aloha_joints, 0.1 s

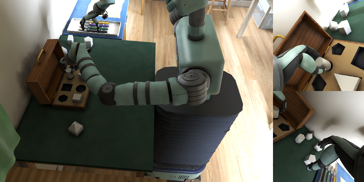R joints 129 80 -125 109 -117 49 -130, 571 -289 967, 0 0 -100, 100 0 0, 70, tips 13 -2 104, 17 81 105, 4 80 105. L joints 88 24 -64 67 73 -75 65, 648 -37 878, 0 0 -100, -94 35 0, 26, tips 12 -18 104, 18 -57 105, 3 -57 106. Torso joints 187. Base. Camera 299 790 1728, -1 -65 -76, -100 -5 5
[1.533, 0.414, -1.125, 1.176, 1.272, -1.305, 1.142, 0.32, 0.012, -0.018, 0.104, 0.018, -0.057, 0.105, 0.003, -0.057, 0.106, 2.252, 1.404, -2.178, 1.908, -2.043, 0.855, -2.272, 0.87, 0.013, -0.002, 0.104, 0.017, 0.081, 0.105, 0.004, 0.080, 0.105, 0.187, 0.000, 0.000, 0.000]

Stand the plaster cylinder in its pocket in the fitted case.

[1.529, 0.412, -1.127, 1.176, 1.267, -1.302, 1.143, 0.14, 0.013, -0.031, 0.102, 0.018, -0.050, 0.103, 0.004, -0.052, 0.103, 2.252, 1.404, -2.178, 1.908, -2.043, 0.855, -2.272, 0.86, 0.013, -0.001, 0.104, 0.017, 0.081, 0.105, 0.004, 0.081, 0.105, 0.187, 0.000, 0.000, 0.000]
